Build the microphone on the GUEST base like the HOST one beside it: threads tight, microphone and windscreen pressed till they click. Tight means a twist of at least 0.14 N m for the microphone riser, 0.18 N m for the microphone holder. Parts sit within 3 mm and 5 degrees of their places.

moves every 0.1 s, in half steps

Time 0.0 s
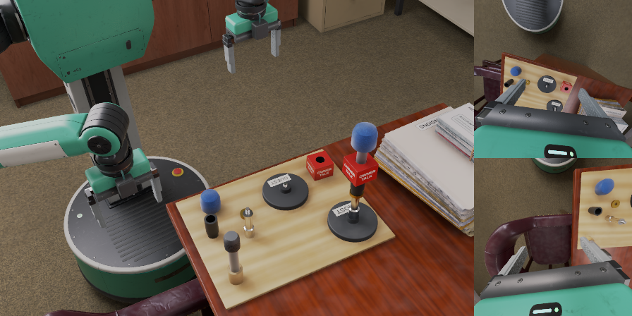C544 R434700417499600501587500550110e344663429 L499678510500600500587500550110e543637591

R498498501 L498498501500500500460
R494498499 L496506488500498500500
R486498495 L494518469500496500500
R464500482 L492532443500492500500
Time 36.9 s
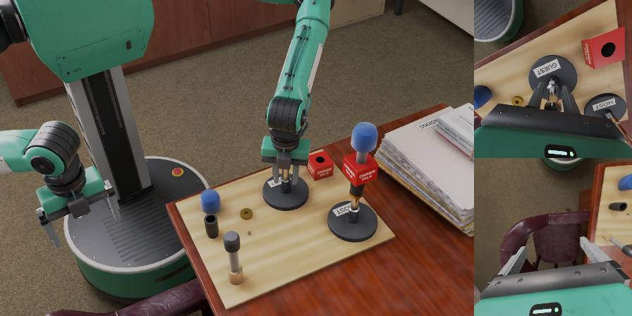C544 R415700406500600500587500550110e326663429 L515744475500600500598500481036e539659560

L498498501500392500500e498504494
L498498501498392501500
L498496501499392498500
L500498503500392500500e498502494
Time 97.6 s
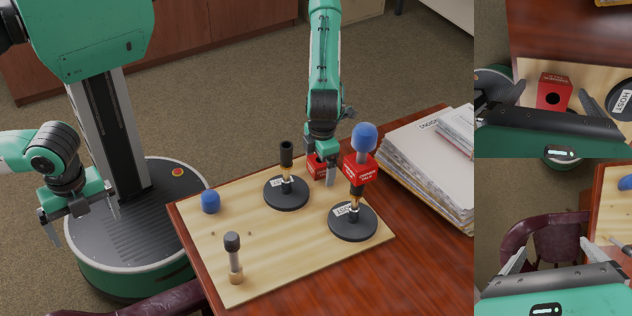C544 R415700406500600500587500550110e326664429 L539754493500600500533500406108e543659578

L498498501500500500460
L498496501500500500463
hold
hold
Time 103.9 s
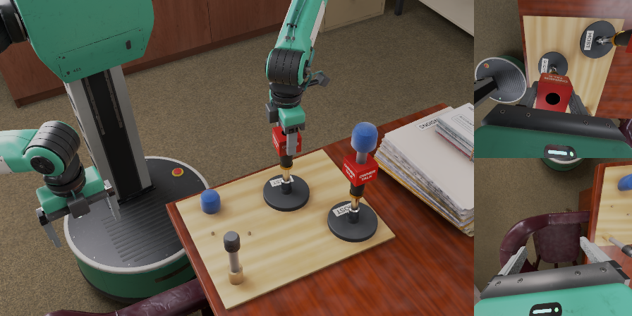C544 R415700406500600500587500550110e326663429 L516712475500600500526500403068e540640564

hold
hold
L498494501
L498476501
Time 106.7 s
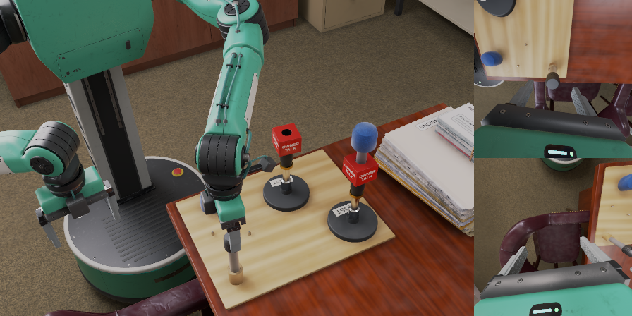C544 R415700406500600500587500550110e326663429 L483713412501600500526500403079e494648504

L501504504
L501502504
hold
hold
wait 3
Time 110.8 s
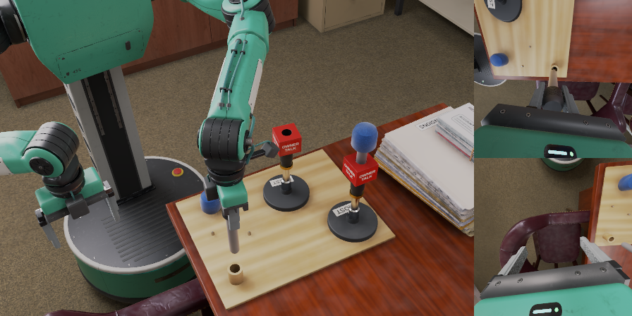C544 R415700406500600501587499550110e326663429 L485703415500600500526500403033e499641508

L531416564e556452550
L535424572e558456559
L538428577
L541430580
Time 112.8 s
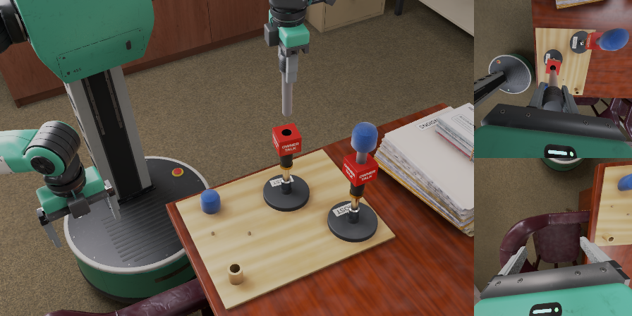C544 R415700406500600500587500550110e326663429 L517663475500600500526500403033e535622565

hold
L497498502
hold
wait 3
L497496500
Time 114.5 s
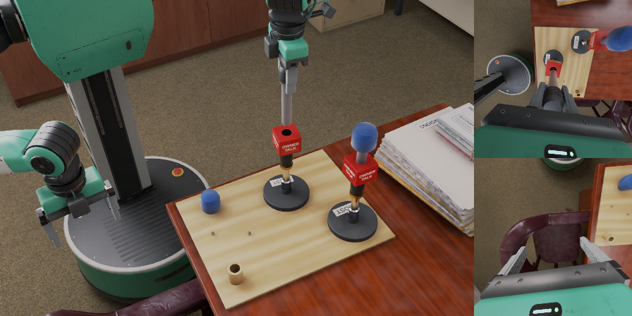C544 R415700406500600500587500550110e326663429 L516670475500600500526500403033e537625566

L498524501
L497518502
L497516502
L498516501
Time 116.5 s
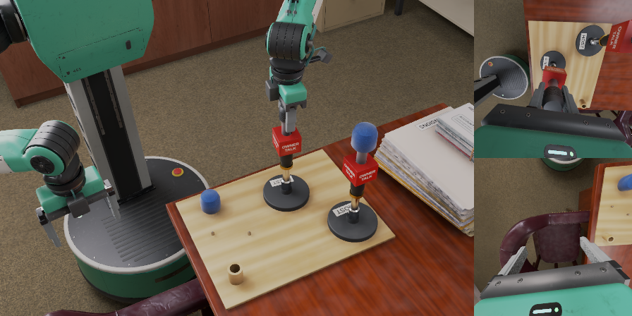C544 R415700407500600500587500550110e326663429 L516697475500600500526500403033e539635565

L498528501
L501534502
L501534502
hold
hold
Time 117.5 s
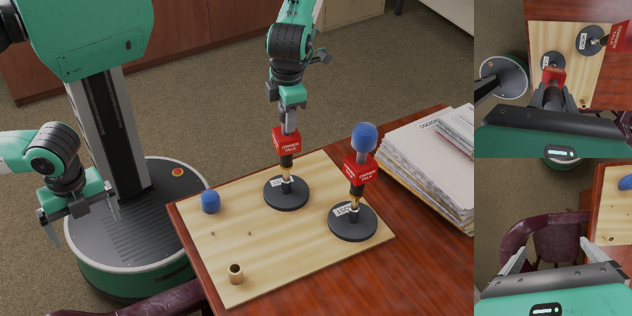C544 R415700406500600501587500550110e326663429 L516697475500600500526500403033e539635565

hold
hold
hold
L500490503
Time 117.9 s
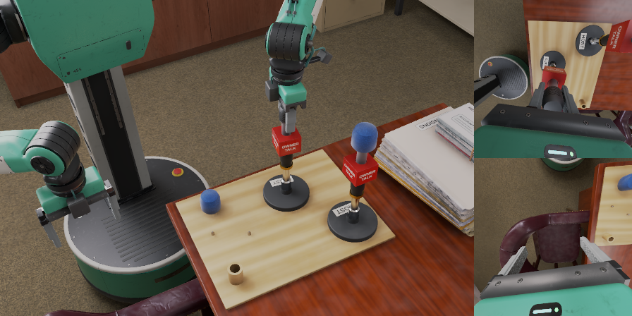C544 R415700406500600500587500550110e326663429 L516697475500600499526500403033e539635566

L500492503500500500540
L498492501500500500540
L497494502502500499540
L497500502502500499540
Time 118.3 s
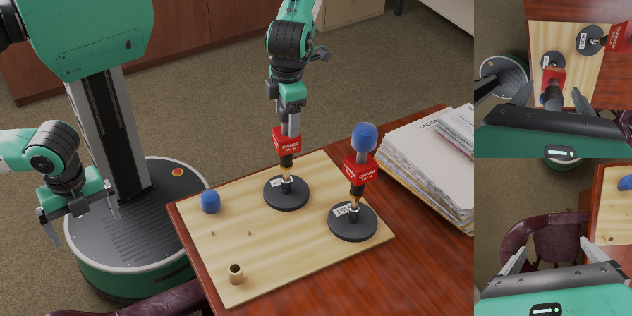C544 R415700406500600500587500550110e326663429 L516696475500600500526500403090e539634566

L498500501500500500531
L500500503
L500498503
L498488501
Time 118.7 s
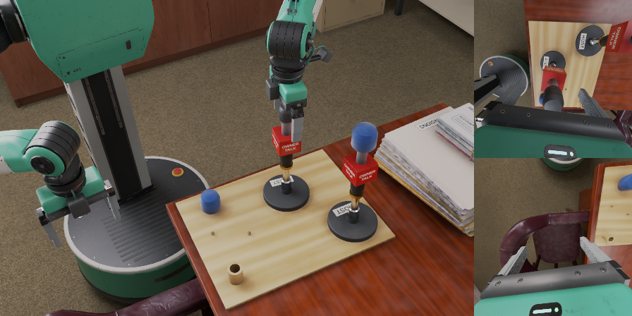C544 R415700406500600500587500550110e326663429 L516696475499600500526500403110e539634566

L498476501
L496464501500498500500
L487460500500496500500
L464476495499496498500
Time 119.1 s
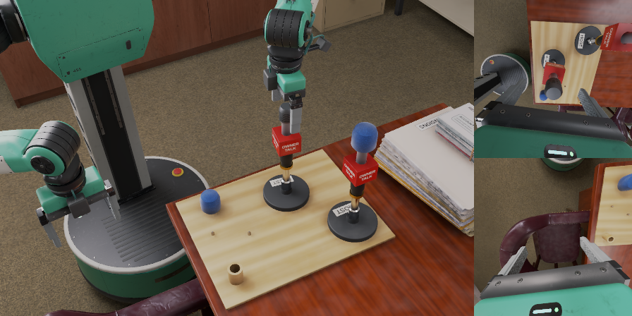C544 R415700406500600500587500550110e326663429 L514689475500600499528499404110e539632565

L437502490500494500500e487490467
L418528485500494500500e484496452
L408544482502494499500
L408556485500494500500
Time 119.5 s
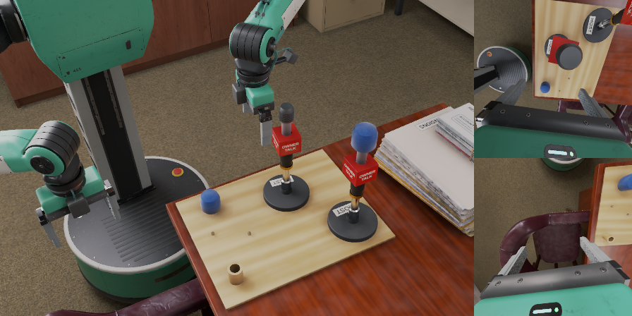C544 R415700406500600500587500550110e326663429 L499695472500600500532500405110e536631557

L413562485498494501500
L416568486500494500500e477520440
L419572486500494500500
L425576487500494500500
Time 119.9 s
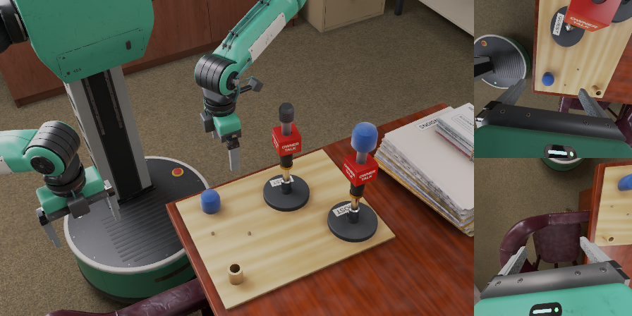C544 R415700406500600500587500550110e326663429 L480710468500600500536500407110e531636544

L434582490500496500500
L448586492498496501500e475542451
L461586495498494501500
L476570498498494501500
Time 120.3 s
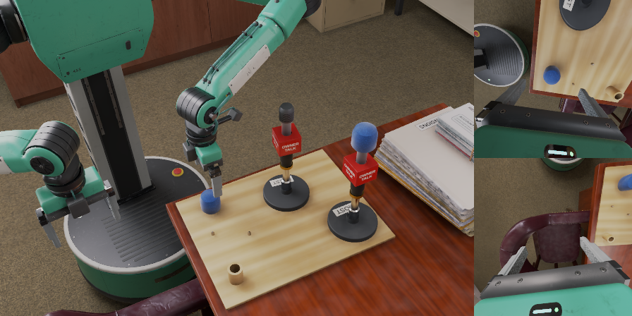C544 R415700406500600500587500550110e326663429 L468731466500600500540500408110e526645533

L488554501500496500500
L497538502500496500500
L498526501
L500516503
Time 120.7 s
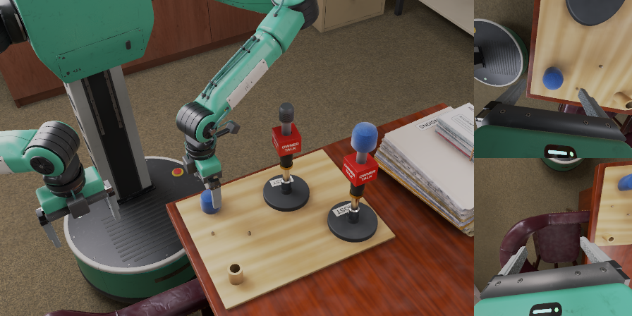C544 R415700406500600500587500550110e326663429 L467739465500600500542500409110e524651531

L500510503
L500506503
L501504502
hold
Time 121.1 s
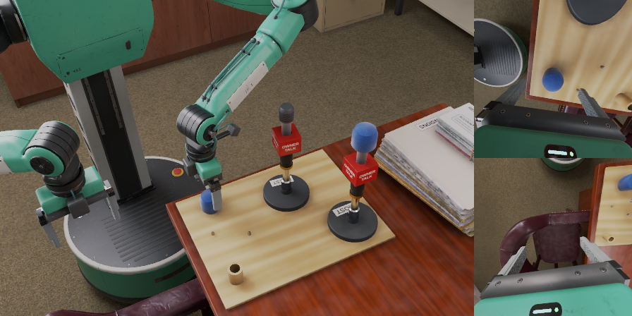C544 R415700406500600500587500550110e326663429 L467740465500600500542500409110e524652531

hold
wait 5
L501516504
L502532506499500498500e495514494
L501544504
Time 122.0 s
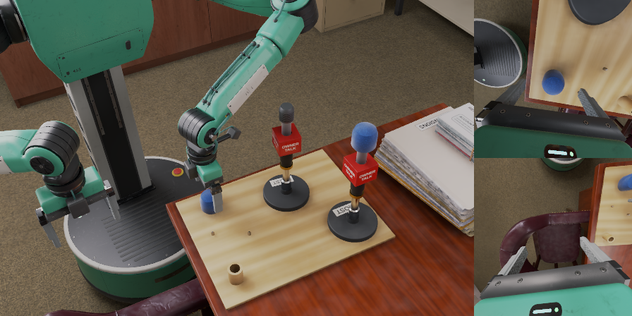C544 R415700406500600500587500550110e326663429 L467743466500600500542500409110e524654531

L500544500
L500538503
L500526503
L501516502
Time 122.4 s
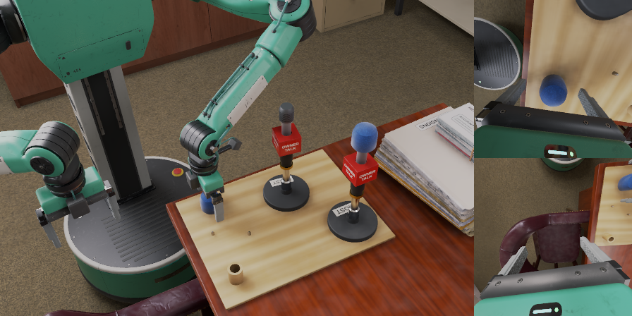C544 R415700406500600501587500550110e326663429 L467752466500600500542500409110e523658529

L500510503
L498506501
L498504501
hold
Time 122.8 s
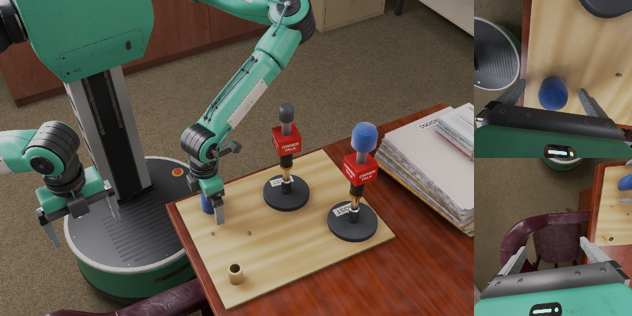C544 R415700406500600500587500550110e326663429 L467755466500600500542500409110e523660529

hold
hold
L501498502500500500460
L501498502500500500460
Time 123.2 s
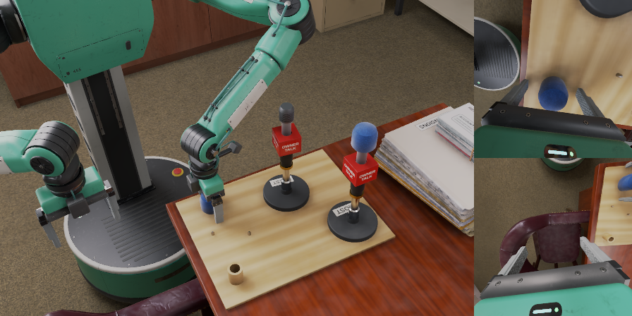C544 R415700406500600500587500550110e326663429 L467755466500600500542500409088e523660529

L500498503500500500460
L500498503500500500460
L500498503500500500460
L501498502500500500490
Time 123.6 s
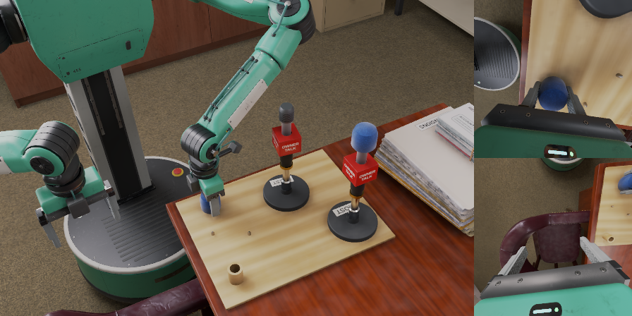C544 R415700406500600501587500550110e326663429 L467755466500600500542500409050e523660529

L500496500500500500490
L498494501500500500490
L500476503
L501448502e508468507
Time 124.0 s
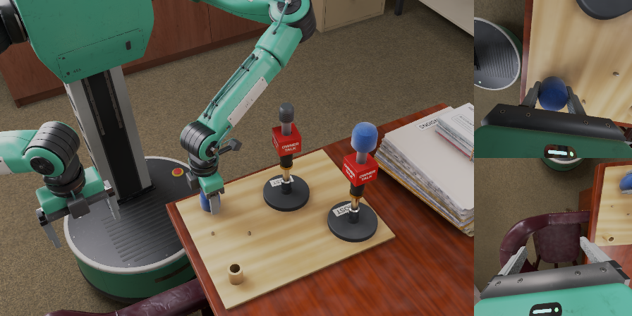C544 R415700406500600501587500550110e326663429 L467753466500600500542500409050e523659530

L504422499e509456508
L510404497500500500500e509448516
Re506498501 L518394494e509442518
L524394492
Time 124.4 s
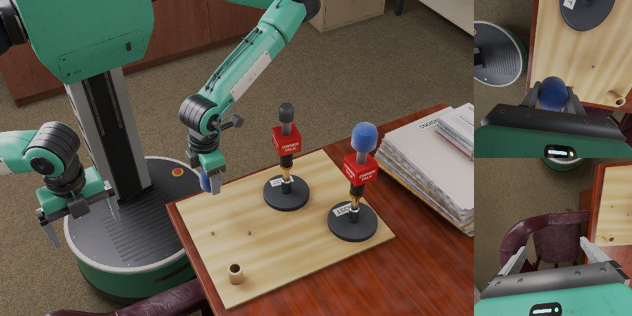C544 R415700406500600501587500550110e326664429 L470730464500600499542499409050e525647533

L530392487
L536402488
L543402487e506456521
L547402489e505454524
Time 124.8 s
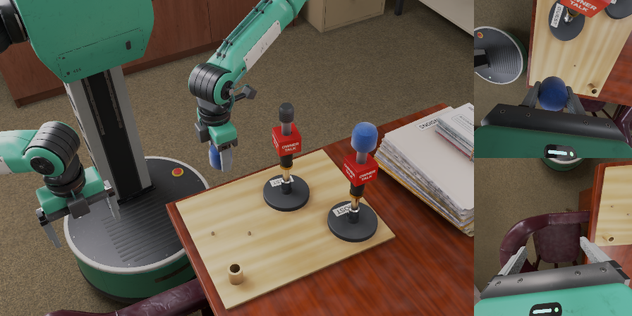C544 R415700406500600501587500550110e326663429 L479708461500600500542499409050e527637538

L552404493e505462524
L556408498e507468525
L560408502e508470527
L563414510e509472531
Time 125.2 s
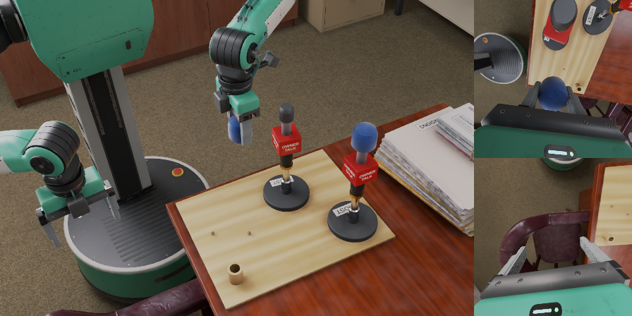C544 R415700406500600501587500550110e326663429 L492688461500600500542500409050e529629545

L566416518500500500500e509474536
L569420528e512480539
L569426538e514482545
L566438548e516486551
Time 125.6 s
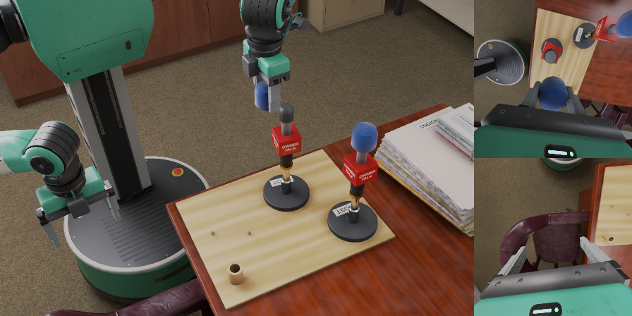C544 R415700406500600501587500550110e326663429 L507671467500600500542500409050e532623555

L558454549e515490549
L543474543
L527494529
L512510516
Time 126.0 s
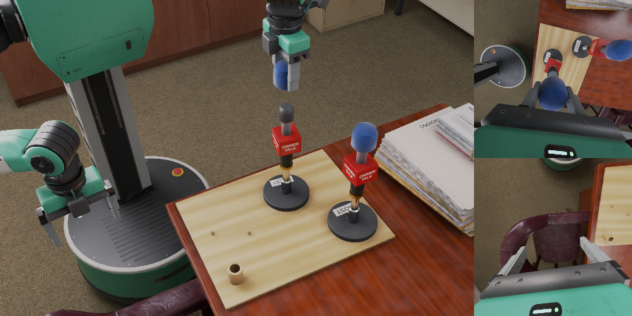C544 R415700406500600500587500550110e326663429 L516667475500600500542500409050e536622565

L502516506
L500512503
L498508501
L498504501
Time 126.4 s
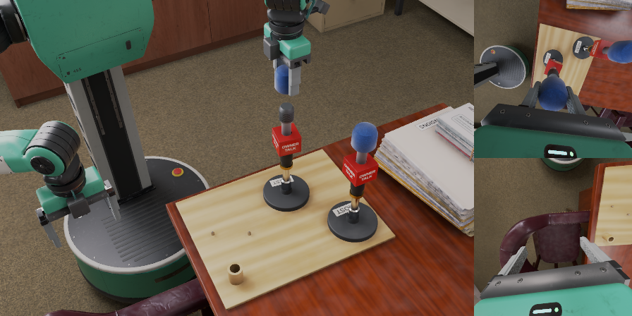C544 R415700406500600500587500550110e326663429 L516670475500600500542500409050e536624566

L498502501
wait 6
L497498502
hold
hold
hold
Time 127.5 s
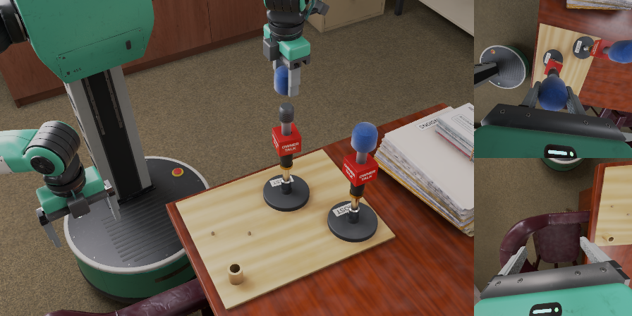C544 R415700406500600500587500550110e326663429 L516671475500600500542500409050e536624566

L498510501
L498522501
L498538501
L498548501
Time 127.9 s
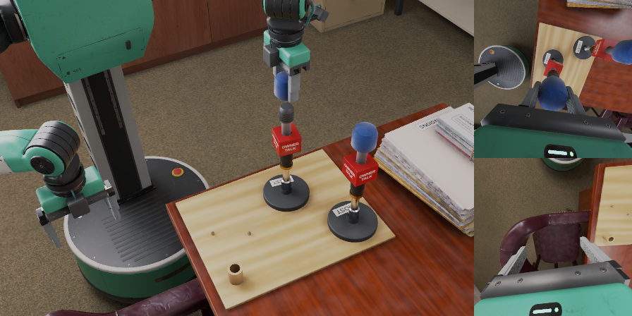C544 R415700406500600500587500550110e326663429 L516676475500600500542500409050e537626566

L498542501
L498532501e501510494
L498532501e501508494
L498536501
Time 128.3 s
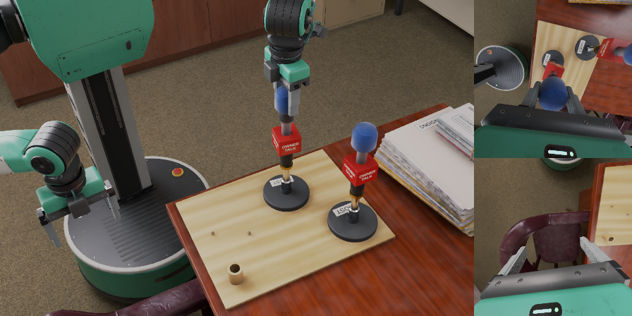C544 R415700406500600500587500550110e326663429 L516685475500600500542500409050e538629565

L500536503
L500532503
L498524501
L497520502
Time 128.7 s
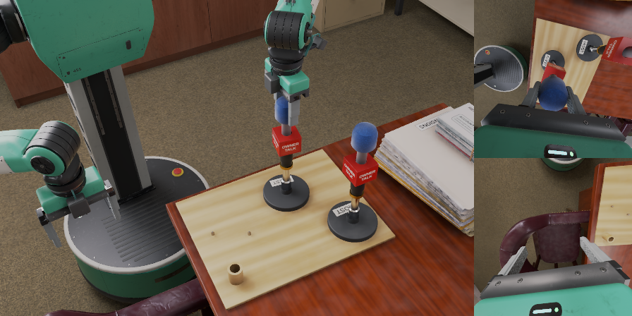C544 R415700406500600500587500550110e326663429 L516691475500600500542500409050e539632565

L498528501
L498534501
hold
hold
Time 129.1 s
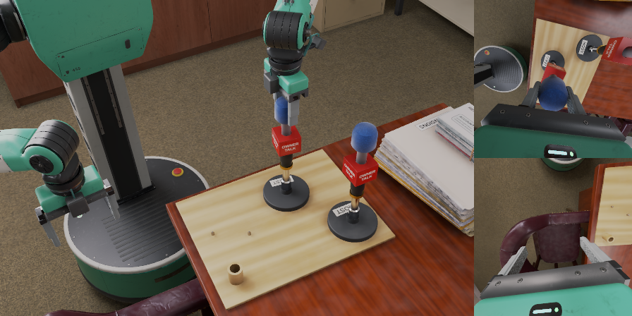C544 R414700407500600500587500550110e326663429 L516691475501600500542499409050e539633565

L500536503
hold
L500534503
L498522501
L498510501
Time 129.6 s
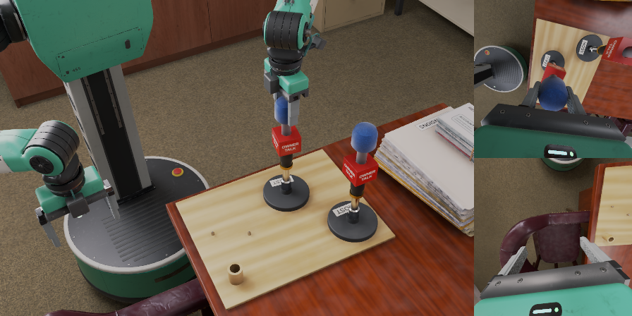C544 R415700406500600500587500550110e326663429 L516691475501600500542499409050e539633565

L498500501e499496498
L498492501e498492501
L497492502
hold
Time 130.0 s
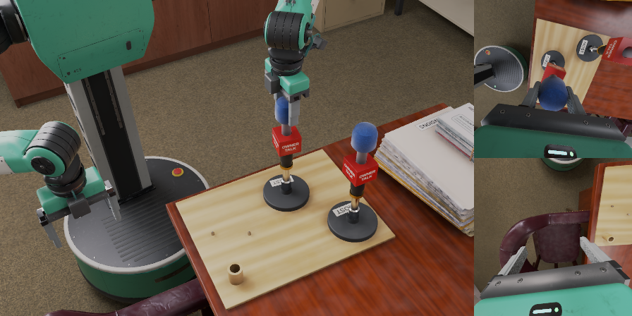C544 R415700406500600500587500550110e326663429 L516691475500600500542500409050e538632565

hold
hold
L497490502500500500540
L497490502500500500540
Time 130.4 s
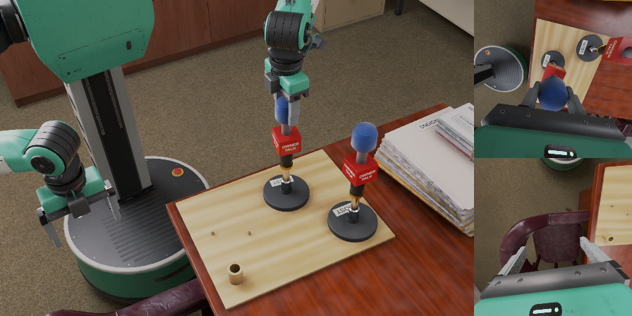C544 R415700406500600500587500550110e326663429 L516690475501600500542500409061e538632565

L498494501500500500535
hold
hold
L498496501
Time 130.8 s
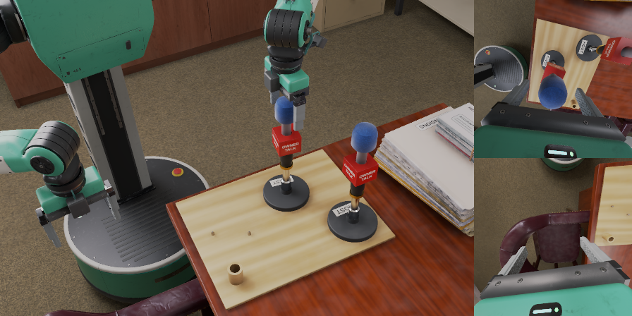C544 R415700406500600500587500550110e326663429 L516690475501600500542500409096e538631565

L497484502
L497456502
L497426502
L498406501e489464496
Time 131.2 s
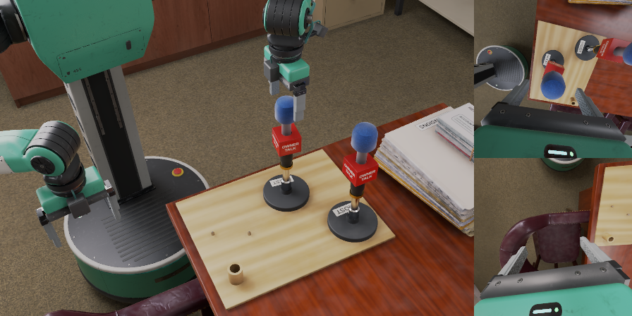C544 R415700406500600500587500550110e326663429 L516681475501600500543500410096e538628565

L498402504e486460495
L496418508e489468498
L492444516e494480505
L483470543e505492529
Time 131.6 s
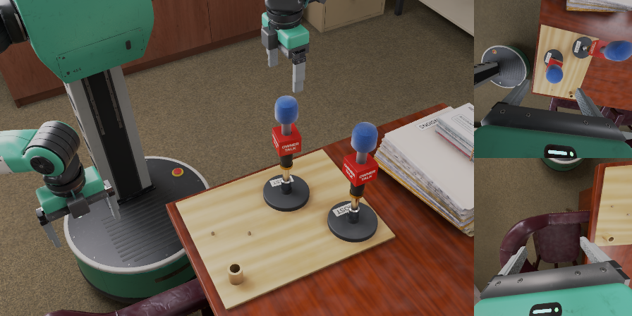C544 R415700406500600500587500550110e326663429 L515663476501600500542500409096e536621566

L472490572e513502553
L466508591e518512567
L464520595e518518569
L467524585e514522562
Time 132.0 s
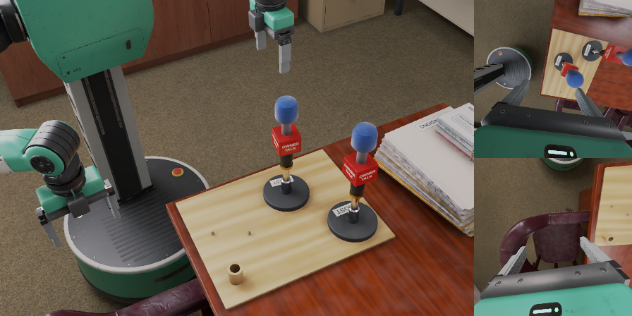C544 R415700406500600500587500550110e326663429 L509664491501600500543499410096e539623581

L471522570e510518553
L480516546
L487508525
L493504510
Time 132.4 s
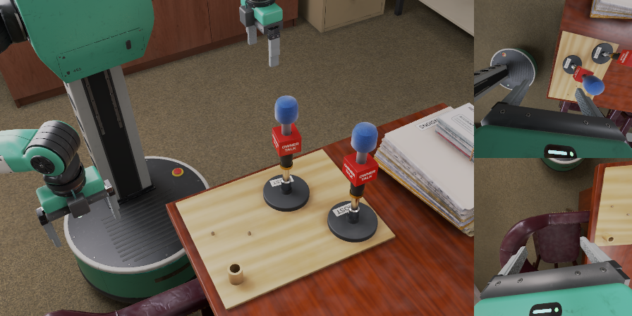C544 R415700406500600500587500550110e326663429 L504668504501600500543499409096e540626589

hold
hold
hold
hold
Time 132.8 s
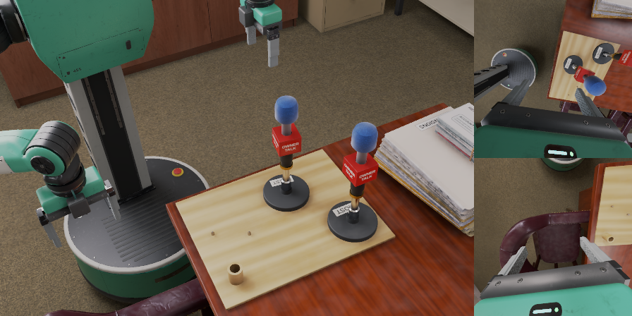C544 R415700406500600500587500550110e326663429 L504669505500600500543500410096e540626589

hold
hold
hold
hold
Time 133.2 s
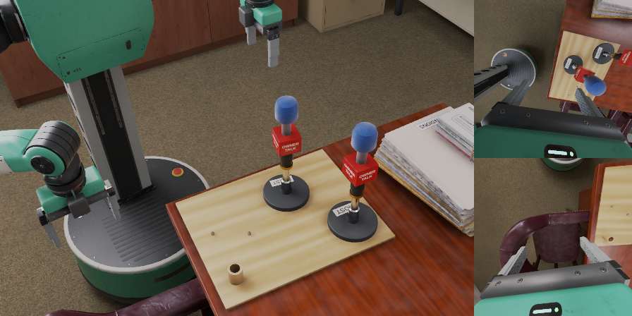C544 R415700406500600500587500550110e326663429 L504669505500600500543500409096e540626589

done
